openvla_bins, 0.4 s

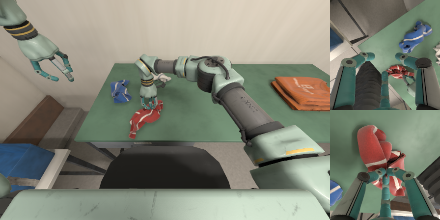R -86 -21 642, -1 72 69, 0 69 -72, 4, tips 0 -7 147, 8 7 146, -9 8 147. L -418 -146 459, -2 53 85, 3 -85 53, 55, tips 0 35 147, 31 -18 147, -31 -18 147. Base. Head 0 52. Camera 1363, 0 -61 -79

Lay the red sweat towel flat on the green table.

129 119 113 137 128 128 79 128 128 128 128 128 128 128 128 128 128 128 128 128 128 128 98 128 128 128 128 128 128 128 128 128 128 128 128 128 128
